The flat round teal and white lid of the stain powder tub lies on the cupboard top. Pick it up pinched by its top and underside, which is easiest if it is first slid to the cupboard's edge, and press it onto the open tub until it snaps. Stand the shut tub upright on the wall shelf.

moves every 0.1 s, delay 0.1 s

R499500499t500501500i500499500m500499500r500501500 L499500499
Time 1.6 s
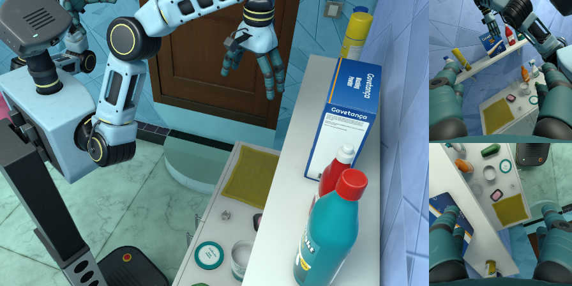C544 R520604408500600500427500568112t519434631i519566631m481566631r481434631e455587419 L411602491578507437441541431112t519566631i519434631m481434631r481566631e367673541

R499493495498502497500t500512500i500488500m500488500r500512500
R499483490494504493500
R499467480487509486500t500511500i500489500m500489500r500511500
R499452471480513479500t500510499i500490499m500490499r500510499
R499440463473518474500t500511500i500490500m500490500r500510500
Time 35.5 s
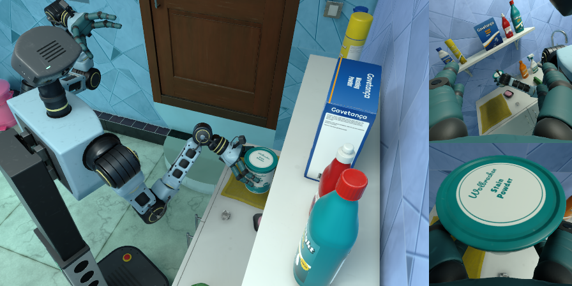C544 R536709439583551475471500404093t518446631i519555631m481551632r481450632e450733419 L412622491578507437441541431112t519566631i519434631m481434631r481566631e367693541

R501437523e528470547
R500436519e523465549
R499435516500498499500
R498434513e519458544
R498434512e515454542
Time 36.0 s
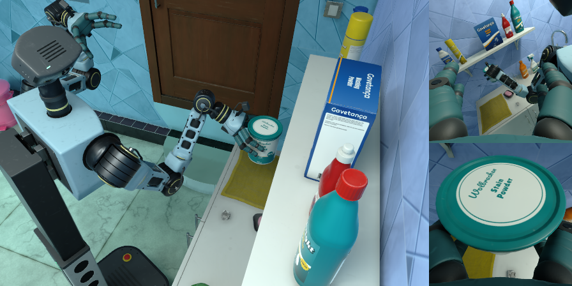C544 R537686448583550476473499404093t518446631i519555631m481551632r481450632e459722435 L412622491578507437441541431112t519566631i519434631m481434631r481566631e367693541

R498434511501499499500
R498434511
R498433510501498499500
R498433509
R498434509
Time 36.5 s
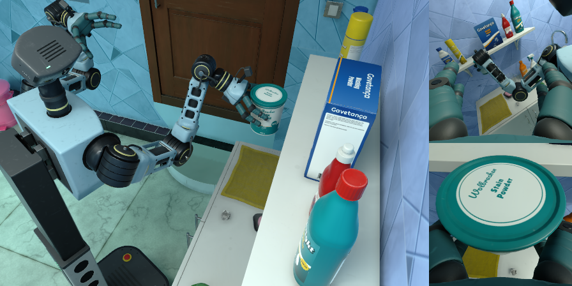C544 R538659454583551478474500403093t518446631i519555631m481551632r481450632e467701450 L411622491578507437441541431112t519566631i519434631m481434631r481566631e367692541

R498436509500499499500
R498441508
R498451507500499499500
R498464504
R498478502
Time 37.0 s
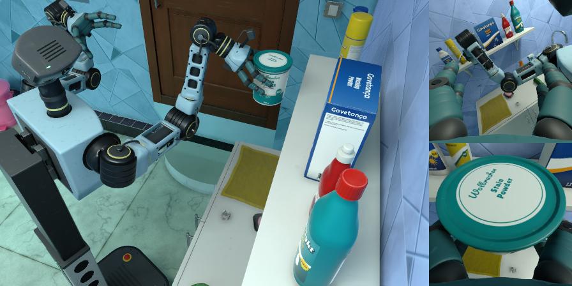C544 R538633458583551478475499403093t518446631i519555631m481551632r481450632e472678455 L411622491578507437441541431112t519566631i519434631m481434631r481566631e367692541

hold
hold
hold
hold
R507499496
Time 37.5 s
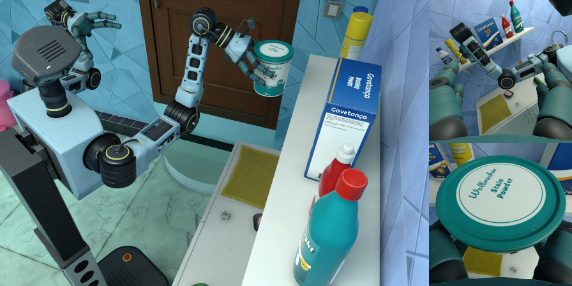C544 R538628459584550479476500403093t518446631i519555631m481551632r481450632e473673456 L412622491578507437440541431112t519566631i519434631m481434631r481566631e367692541

R517499492
R532499487e507496495
R543498484e510492493
R551499481
R554498480
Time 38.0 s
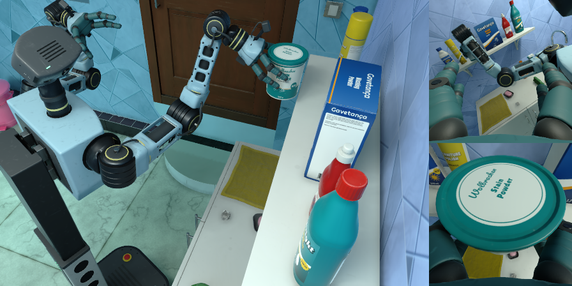C544 R549628455584551479476500403093t518446631i519555631m481551632r481450632e475671454 L411622491578507437441541431112t519566631i519434631m481434631r481566631e367692541

R554498479
R552498480
R543500483
R533503487
R520508492
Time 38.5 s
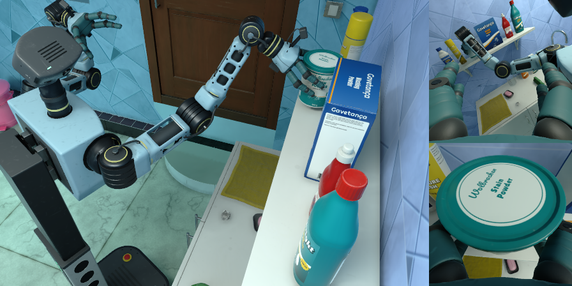C544 R571629447583551479476500403093t518446631i519555631m481551632r481450632e483665447 L412622491578507437441541431112t519566631i519434631m481434631r481566631e367692542

R509511496
R502514498
R498514498
R497509499
hold
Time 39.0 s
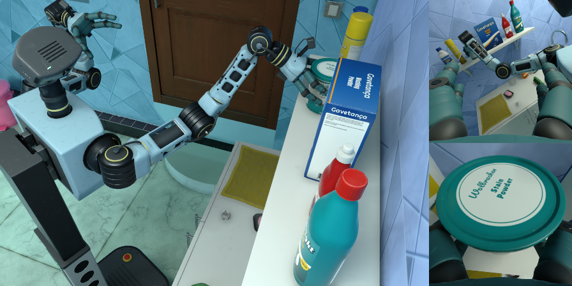C544 R575635445584550479476500403093t518446631i519555631m481551632r481450632e485669445 L412622491578507437440541431112t519566631i519434631m481434631r481566631e367692542

hold
hold
hold
R501502499t500515502i500477502m500481501r500519501
Rt500505501i500492501m500494501r500506501
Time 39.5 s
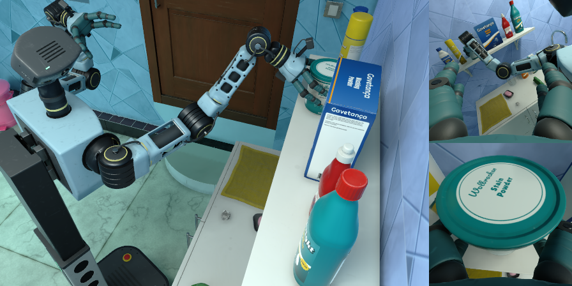C544 R575635445584550479476500403093t519446631i519556631m481551632r481450632e485669445 L411622491578507437441541431112t519566631i519434631m481434631r481566631e367693542

R500501499t500499500i500501500m500501500r500499500
Rt500497500i500503500m500503500r500497500
Rt500495500i500505500m500505500r500495500
Rt500484497i500517496m500519497r500480497
Rt500485496i500514496m500518496r500482496
Rt500490497i500509497m500513496
hold
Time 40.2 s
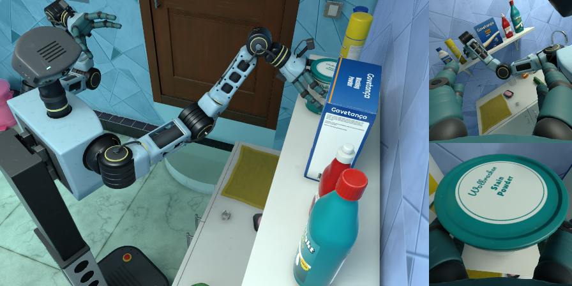C544 R575635445584550479476500403112t519431629i519569629m481566631r481434631e485669445 L411622491578507437440541431112t519566631i519434631m481434631r481566631e367692542

hold
R498499499m500501499r500499499
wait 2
R489498500
R478497503
R463496506
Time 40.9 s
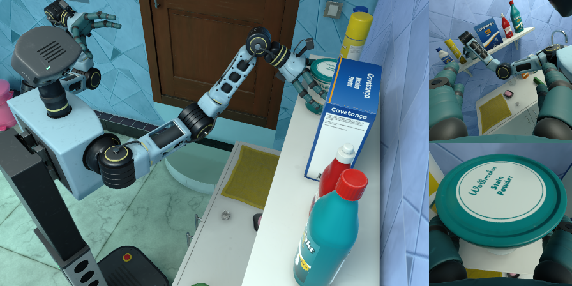C544 R574635446584550479476500403112t519428628i519572628m481572628r481428628e484670446 L412622491578507437440541431112t519566631i519434631m481434631r481566631e367692542

R454495509
R448495510
R448495510
R456495508
R467496506
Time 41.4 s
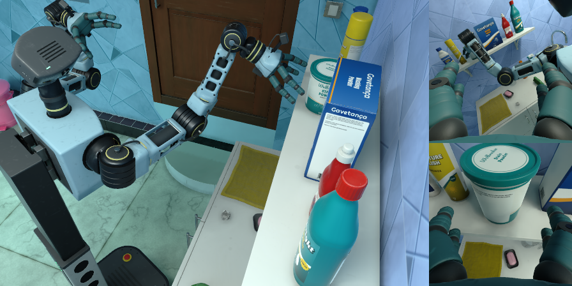C544 R555633450584549479476500403112t519428628i519572628m481572628r481428628e477675453 L411622491578507437440541431112t519566631i519434631m481434631r481566631e367692542

R480498503
hold
hold
hold
hold
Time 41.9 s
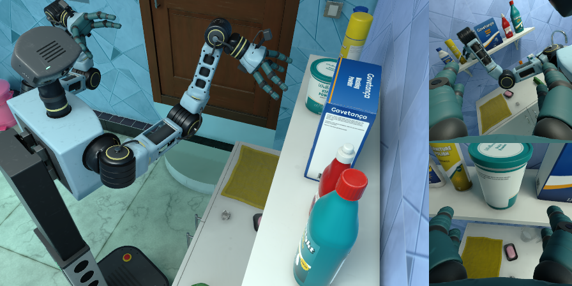C544 R548632452584550479476500403112t519428628i519572628m481572628r481428628e475676454 L411622491578507437440541431112t519566631i519434631m481434631r481566631e367692542

hold
hold
hold
R500500498
hold
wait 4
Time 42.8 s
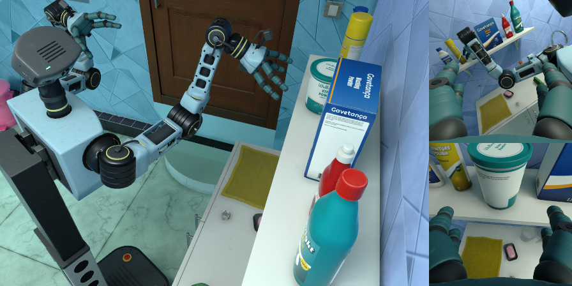C544 R548632452584550479476500403112t519428628i519572628m481572628r481428628e475675454 L411622491578507437441541431112t519566631i519434631m481434631r481566631e367692542

hold
hold
hold
hold
hold
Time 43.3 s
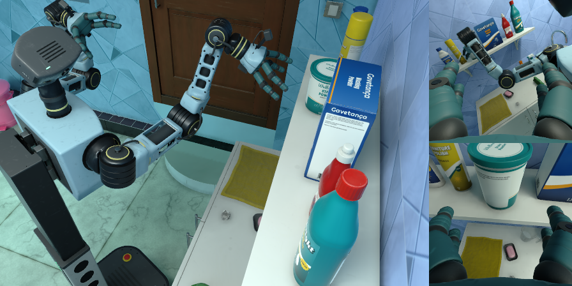C544 R548632452584550479476500403112t519428628i519572628m481572628r481428628e475675454 L411622491578507437441541431112t519566631i519434631m481434631r481566631e367692542

done
